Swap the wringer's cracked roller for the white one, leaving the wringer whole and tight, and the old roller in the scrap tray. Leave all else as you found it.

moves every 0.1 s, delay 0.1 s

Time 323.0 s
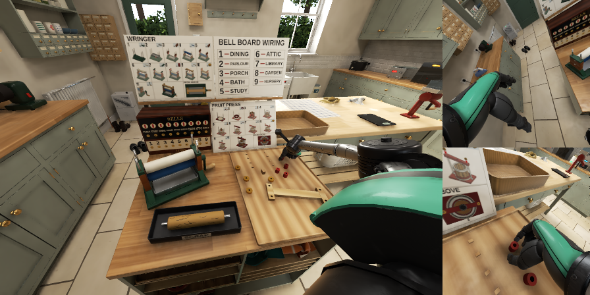C535 R593636417480595523577500564018t515523624i515569625m506543574r490540566l479539560e593552313 L377515277500600500549500413096t515512623i521394624m504394625r487393622l472396602e396496176 E471535

Rt500505500
Ri501496500
Rt500504500i501495500
Rt500504500
Rt500504500i500496500
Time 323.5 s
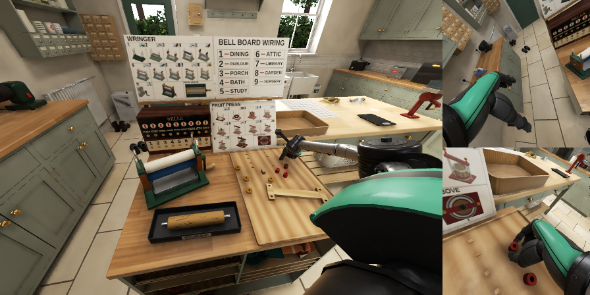C535 R593636417480595523577500564009t515530624i516562625m506544574r490540566l479539560e593552313 L377515277500600500549500413096t515512623i521394624m504394625r487393622l472396602e396496176 E471535

Rt500502499
Rt501507498i501492498m500500499r500500498l500501499
Rt501512496i502487495m500500497r500500497l501500497
Rt501514496i502486495
Rt501514496m500500497r500500497l501501497
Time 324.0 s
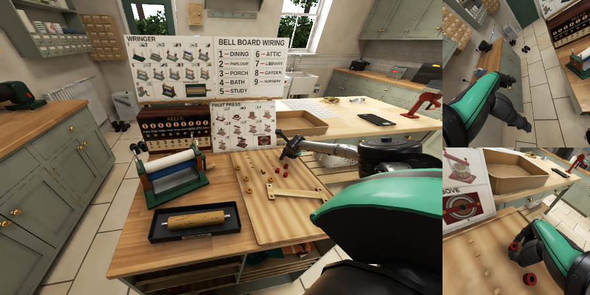C535 R593636417480595523577500564006t515531624i516560625m506544572r490540563l479539557e593552313 L377515277500600500549500413096t515512623i521394624m504394625r487393622l472396602e396496176 E471535

R500497500m500500497r500500497l501500497
R499485500t501515496m500500497
R497472499m500500497r500500497l500500498
R489469498501497500500
R480473497500494500500t501514496m500500497r500501497l500500498
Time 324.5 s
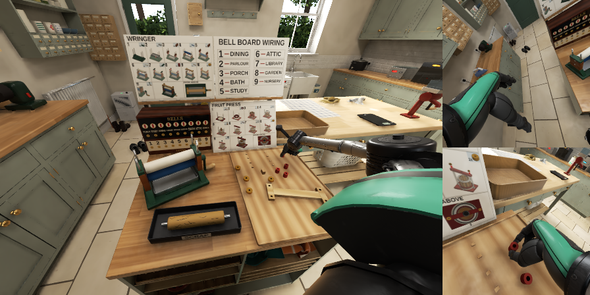C535 R591627416480595524576500565006t515531624i516560625m507544568r491540559l479540554e597548311 L377515277500600500549500413096t515512623i521394624m504394625r487393622l472396602e396496176 E471535

R468476496500491500500
R460478494500489500500m500500497l500501498
R454478494500487500500m500500497r499501499
R452477493500487500500
R450477493500486500500
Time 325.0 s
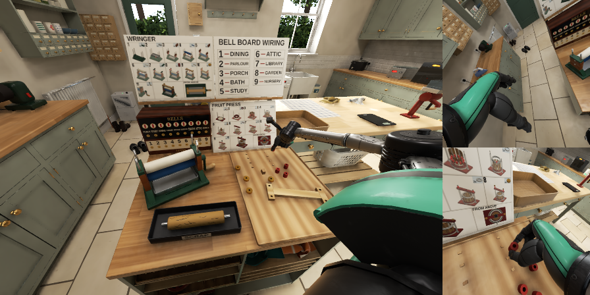C535 R570615413476595519561499579006t515531624i516560625m507544563r490541557l479540552e600544309 L377515277500600500549500413096t515512623i521394624m504394625r487393622l472396602e396496176 E471535

R450477493500486500500m500501499r500501499l500501499
R450477493499486500500
R450477494500486500500
R451477494500487500500
R450477493500487501500e490498509
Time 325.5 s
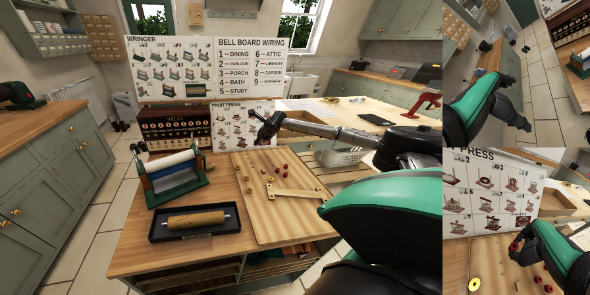C535 R543603410472595513540499592007t515531624i516560625m507545562r490542556l478541551e597543312 L377515277500600500549500413096t515512623i521394624m504394625r487393622l472396602e396496176 E471535

R450476493500486501500e488496511
R450476493500486500500
R451477493499486500500
R451476493499486500500
R451477493500487500500
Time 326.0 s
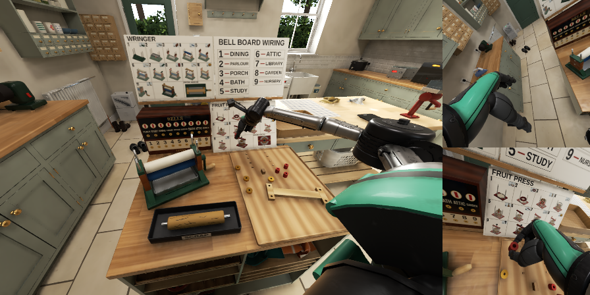C535 R519592406470595506518500598007t515531624i516560625m507545562r490542556l478541551e591542317 L377515277500600500549500413096t515512623i521394624m504394625r487393622l472396602e396496176 E471535

R450477493500487500500
R450477493500486501500
R450477493500486500500
R450480490500485500500
R449482487501485500500
